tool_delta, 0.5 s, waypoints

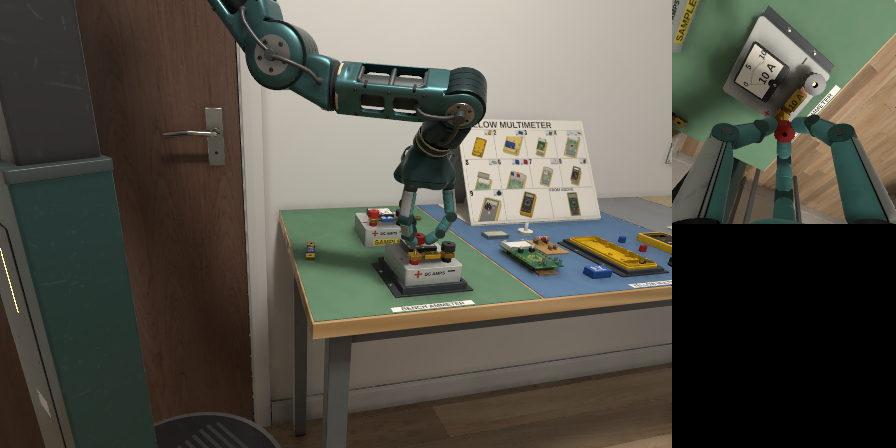R 151 248 635, 0 100 0, 33 0 -95, 19, tips 0 -18 152, 16 9 152, -15 9 152. Base. Camera 352, 1 34 94, 100 -3 0

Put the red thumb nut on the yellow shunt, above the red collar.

R500497506500500500485t500508496i490492494m511494494 B500500500
